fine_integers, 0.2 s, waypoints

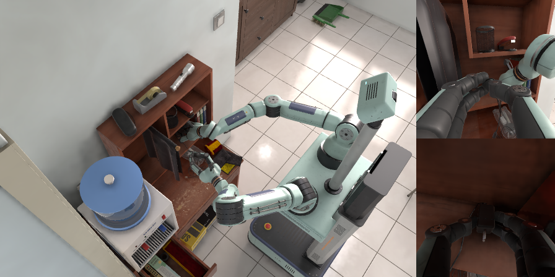R 809 211 861, 74 10 -67, 14 -99 0, 27, tips 0 -26 176, 15 24 177, -15 22 177. L 597 335 1001, 98 -21 -4, -21 -98 1, 0, tips 0 4 175, 15 -3 177, -15 -3 178. Camera -78 971 2614, 36 -40 -84, -76 -65 -2
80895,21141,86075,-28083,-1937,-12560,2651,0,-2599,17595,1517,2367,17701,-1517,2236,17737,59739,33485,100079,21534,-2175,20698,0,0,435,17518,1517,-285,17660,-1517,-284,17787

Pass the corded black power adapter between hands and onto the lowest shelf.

80908,21131,85896,-28103,-1943,-12483,1756,0,-2703,17496,1517,2765,17699,-1517,2736,17738,59760,33499,100064,21536,-2172,20694,0,0,-1668,16360,1517,1195,16848,-1517,1549,16780
